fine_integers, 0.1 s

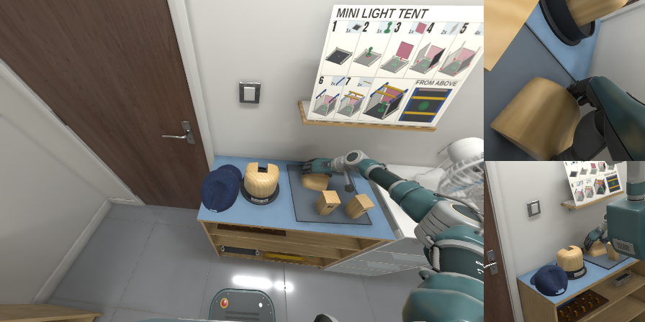R 635 -351 54, 39 -17 -90, 20 97 -10, 96, tips 16 -19 118, 20 107 124, 3 105 126, -13 100 121, -28 100 104. Base. Camera 132 -2 707, 66 3 -75, 4 -100 0
63481,-35111,5375,2526,27031,-1910,9600,1558,-1917,11816,2049,10699,12352,342,10517,12564,-1286,9997,12139,-2791,10045,10431,0,0,0

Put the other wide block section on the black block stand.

62249,-35572,5099,279,27167,-1540,9422,1448,-1543,11920,2146,9737,12640,401,10030,12633,-1272,9906,12156,-2787,10014,10467,0,0,0
